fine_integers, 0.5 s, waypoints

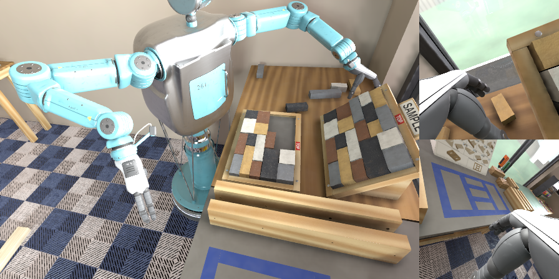R 380 -475 164, 0 -1 -100, 91 -42 0, 96, tips 15 -12 123, 21 106 124, 4 106 125. L 589 492 90, 22 -25 -94, -72 -69 1, 95, tips 15 8 124, 21 -102 125, 4 -102 125. Base. Camera 812 -577 715, -58 47 -67, 69 71 -10
38011,-47462,16410,26451,16851,-21,9600,1502,-1201,12308,2122,10563,12425,404,10632,12533,58909,49226,8957,27282,-11608,4582,9516,1510,834,12420,2128,-10171,12506,422,-10194,12511,0,0,0

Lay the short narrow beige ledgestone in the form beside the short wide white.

38018,-47462,16375,26456,16853,-24,9600,1500,-1198,12309,2123,10560,12426,403,10630,12534,63288,50888,6423,27449,-11067,5131,9515,1522,873,12395,2117,-10111,12490,429,-10217,12486,-13,-4,0
